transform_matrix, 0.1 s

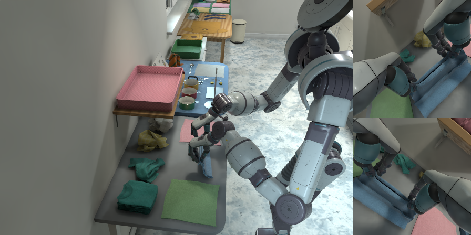R 541 -58 847, 1 0 -100, 98 21 1, 0, tips 21 42 153, 29 65 155, 3 60 154. L 535 98 844, 0 0 -100, -99 13 0, 1, tips 22 -41 154, 31 -63 155, 7 -62 155. Base. Camera 456 1285 1892, 13 -82 -56, -99 -15 -1
right matrix: -0.211 0.977 0.008 0.541 0.977 0.212 -0.004 -0.058 -0.005 0.007 -1.000 0.847; gripper: 0.000; thumb: 0.021 0.042 0.153; index: 0.029 0.065 0.155; middle: 0.003 0.060 0.154
left matrix: -0.130 -0.992 0.004 0.535 -0.992 0.130 0.005 0.098 -0.005 -0.004 -1.000 0.844; gripper: 0.001; thumb: 0.022 -0.041 0.154; index: 0.031 -0.063 0.155; middle: 0.007 -0.062 0.155
base: 0.000 0.000 0.000

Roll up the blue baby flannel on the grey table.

right matrix: -0.191 0.982 0.000 0.523 0.982 0.191 -0.005 -0.061 -0.005 -0.001 -1.000 0.868; thumb: 0.025 0.076 0.140; index: 0.029 0.044 0.145; middle: 0.006 0.050 0.148
left matrix: -0.156 -0.988 0.005 0.519 -0.988 0.156 0.009 0.097 -0.010 -0.004 -1.000 0.866; gripper: 0.000; thumb: 0.025 -0.076 0.140; index: 0.028 -0.041 0.145; middle: 0.007 -0.050 0.148
